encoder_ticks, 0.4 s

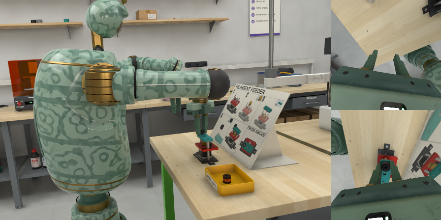R joints 95 13 -91 94 -128 107 120, 453 -5 958, 0 0 -100, 96 30 0, 24. L joints 110 53 -100 119 128 -104 54, 425 226 1008, 0 0 -100, -69 -73 0, 46. Torso joints 316. Base. Camera 21 -1025 1262, 26 95 -19, 96 -28 -6
3125,2198,1009,3121,596,3267,3412,24,3299,2654,906,3405,3506,868,2666,46,316,0,0,2048

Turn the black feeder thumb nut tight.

3079,2196,1063,3120,522,3335,3824,36,3299,2654,906,3405,3506,868,2666,46,316,0,0,2048
